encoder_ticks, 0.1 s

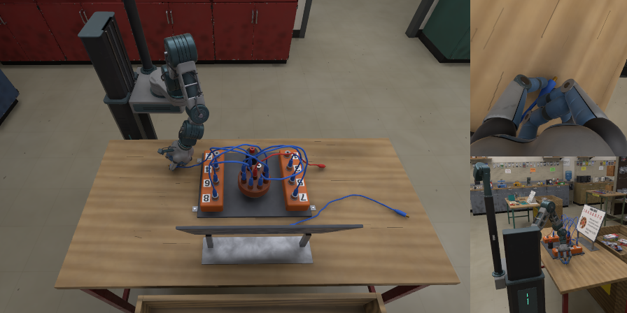R joints 52 14 31 129 26 30 -151, 142 -404 21, -44 3 -90, 25 96 -9, 11, tips 0 -16 159, -15 0 130, 0 14 157, 23 0 97. Torso joints 569. Base. Camera 419 -1125 990, 0 62 -78, 100 0 0
2634,2207,2405,3514,2347,2390,331,11,0,-16,159,-15,0,130,0,14,157,23,0,97,569,0,0,2048

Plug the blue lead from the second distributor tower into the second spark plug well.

2639,2208,2368,3520,2345,2421,312,0,0,1,151,-17,0,127,0,-6,146,23,0,99,569,0,0,2048
